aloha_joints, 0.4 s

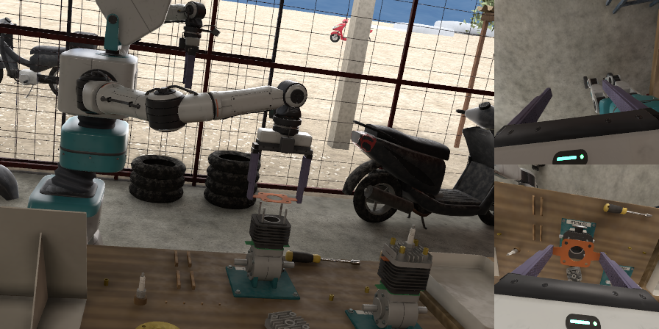R joints 95 57 -81 69 -92 103 101, 523 -453 244, 0 0 -100, 100 1 0, 115. L joints -8 127 40 111 -44 99 -139, 324 299 416, 0 0 -100, 0 -100 0, 128. Torso joints 393. Base. Camera 189 -1716 638, 19 95 -24, 98 -16 14
[-0.133, 2.225, 0.691, 1.932, -0.776, 1.731, -2.432, 1.00, 1.656, 1.003, -1.419, 1.204, -1.606, 1.799, 1.764, 0.90, 0.393, 0.000, 0.000, 0.000]

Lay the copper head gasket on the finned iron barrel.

[-0.133, 2.225, 0.691, 1.931, -0.776, 1.732, -2.432, 1.00, 1.634, 1.012, -1.422, 1.221, -1.609, 1.771, 1.770, 0.85, 0.393, 0.000, 0.000, 0.000]
